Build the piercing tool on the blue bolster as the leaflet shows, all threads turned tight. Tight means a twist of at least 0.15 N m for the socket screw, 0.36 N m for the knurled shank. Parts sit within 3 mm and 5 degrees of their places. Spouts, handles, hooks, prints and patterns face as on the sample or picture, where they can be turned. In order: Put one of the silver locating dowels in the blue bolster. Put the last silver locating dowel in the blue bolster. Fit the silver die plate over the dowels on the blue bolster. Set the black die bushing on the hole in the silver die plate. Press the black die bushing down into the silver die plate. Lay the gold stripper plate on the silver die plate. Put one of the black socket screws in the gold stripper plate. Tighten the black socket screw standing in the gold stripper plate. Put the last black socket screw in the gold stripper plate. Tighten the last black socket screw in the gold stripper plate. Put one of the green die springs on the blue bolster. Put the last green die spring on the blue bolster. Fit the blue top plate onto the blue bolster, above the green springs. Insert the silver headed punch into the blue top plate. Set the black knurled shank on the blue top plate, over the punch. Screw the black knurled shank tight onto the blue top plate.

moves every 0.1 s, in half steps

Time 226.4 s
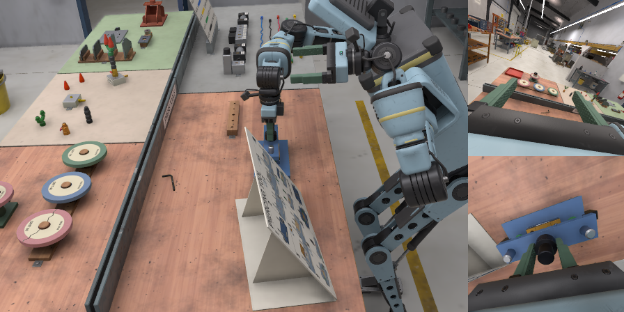C533 R514727627500600500525500597040e540665699 L524627542402507516515484598110e597687496

R500500500502604500500
R498500500502600500500
R500500500500566500500
hold
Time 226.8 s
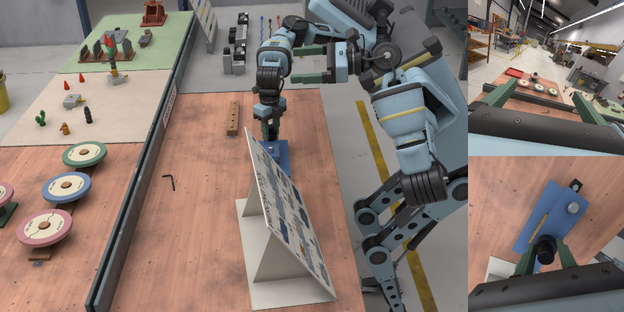C533 R514727627500600500576500565039e541662698 L524627542402507516515484598110e597687496

hold
hold
R498500500502506500513
hold
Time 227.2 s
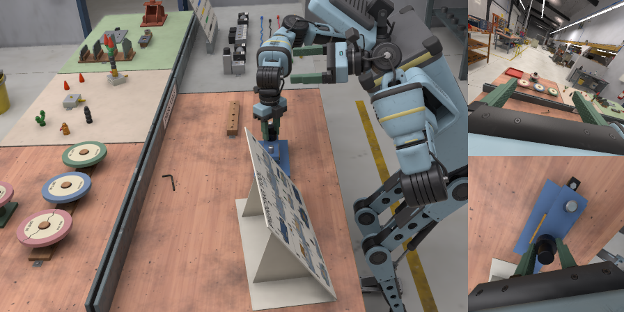C533 R514727627500600500578500563039e541662698 L524627542402507516515484598110e597687496

hold
R500500500500502500500
hold
hold
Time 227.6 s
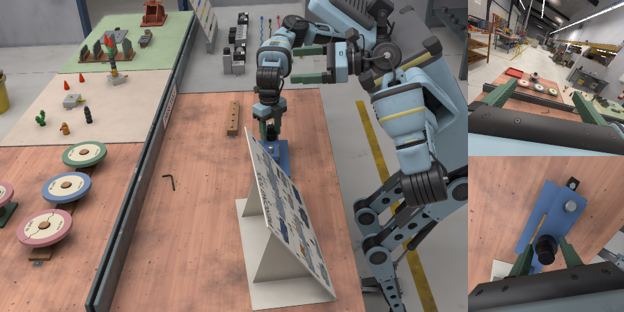C533 R514727627500600501579499562052e541661698 L524627542402507516515484598110e597687496

hold
hold
R500480498
R500458498
R501436498499500502500
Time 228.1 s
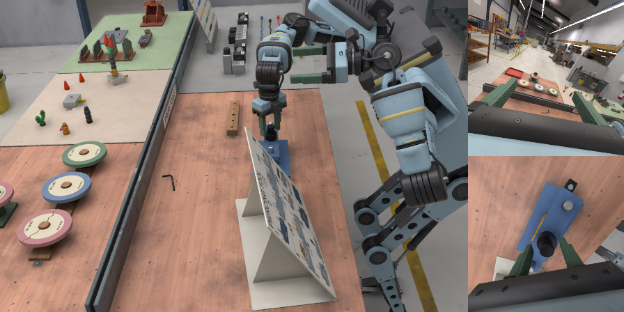C533 R514721627500600500579500561052e542659698 L524627542402507516515484598110e597687496

R502424501497500505528
R503432505494500508500
R511448510492500510500
R533456523491500513500
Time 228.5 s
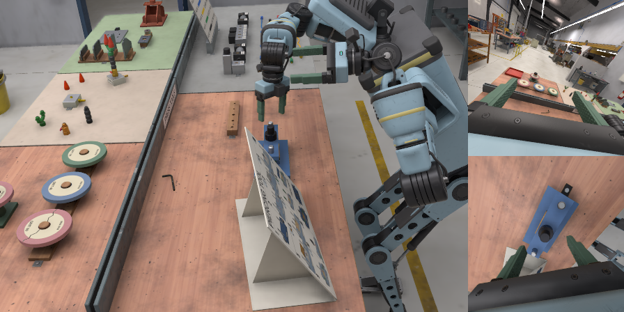C533 R516707628493600496579508561080e544652702 L523627542402507516515484598110e597687496

R551456536488500516500
R554458540488500516500
R549464537489500513500
R535476524494498510500
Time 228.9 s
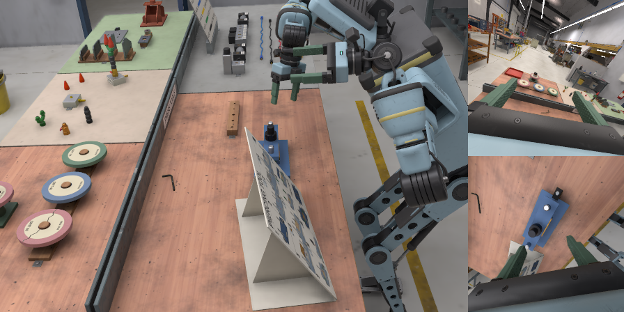C533 R527699636482597487577522560080e549644718 L524627542402507516515484598110e597687496

R520486513497500505500
R508494506
hold
hold
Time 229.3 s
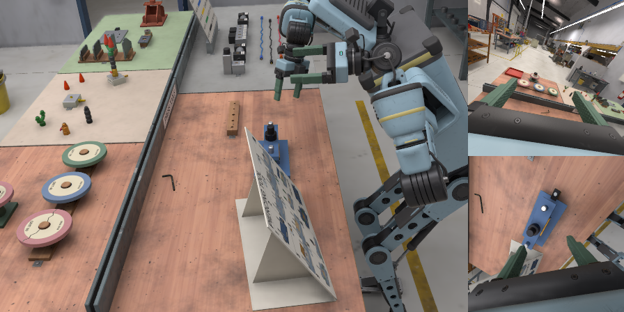C533 R528697638481597486577524560080e551643721 L524627542402507516515484598110e597687496

hold
hold
hold
hold
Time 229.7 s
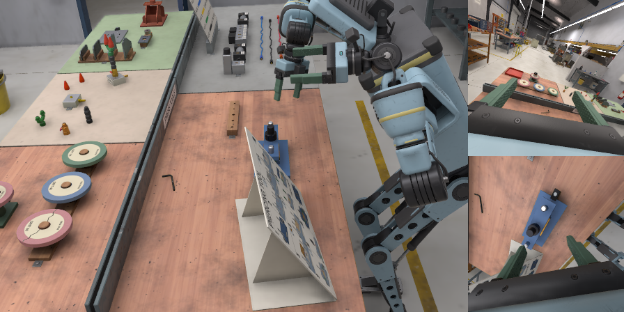C533 R528698638481597486577524560080e551643721 L524627542402507516515484598110e597687496

hold
hold
hold
hold
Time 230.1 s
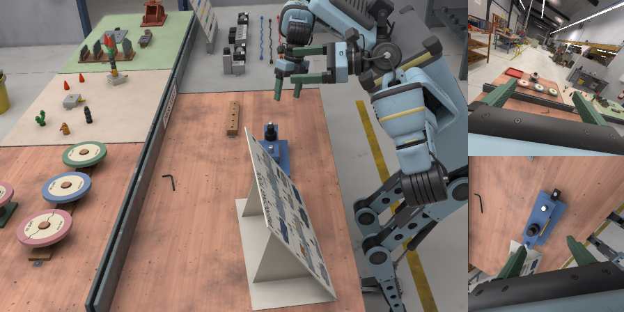C533 R528698638481597486577524560080e551643721 L524627542402507516515484598110e597687496

done
